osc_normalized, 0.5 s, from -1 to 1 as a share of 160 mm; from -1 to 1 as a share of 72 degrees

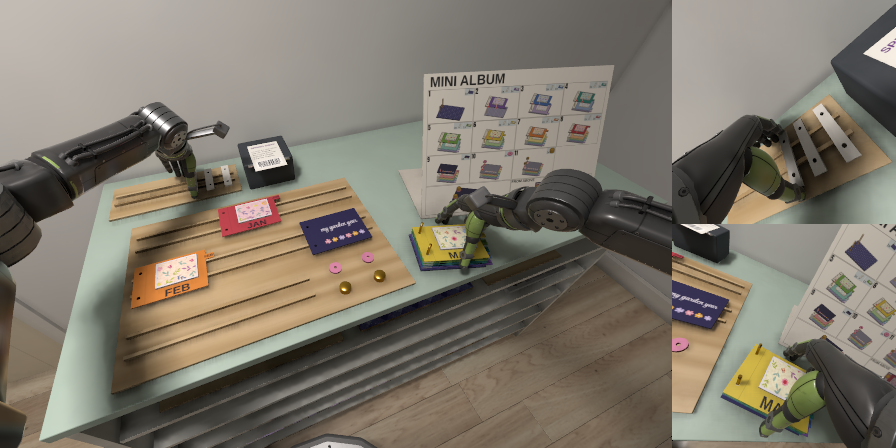R 511 -186 834, -5 20 -98, 98 18 -1, 96, tips 15 -12 123, 24 105 124, 6 106 125, -10 40 66, -21 39 59. L 654 430 822, -6 9 -99, -86 -51 1, 83, tips 15 1 125, 21 -99 125, 4 -94 126, -12 -93 122, -28 -94 108. Base. Head 6 46. Camera 103 8 1277, 69 7 -72, 10 -100 0

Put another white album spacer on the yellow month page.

[0.001, -0.005, 0.110, 0.000, 0.000, 0.000, -1.00, 0.000, 0.000, 0.000, 0.000, 0.000, 0.000, 0.000, 0.000, 0.000, 0.000, 0.000, 0.000, 0.000, 0.000, 0.000, 0.002, -0.008, 0.112, 0.000, 0.000, 0.000, -0.41, 0.000, 0.000, 0.000, 0.000, 0.000, 0.000, 0.000, 0.000, 0.000, 0.000, 0.000, 0.000, 0.000, 0.000, 0.000, 0.000, 0.000, 0.000, 0.000, 0.000]
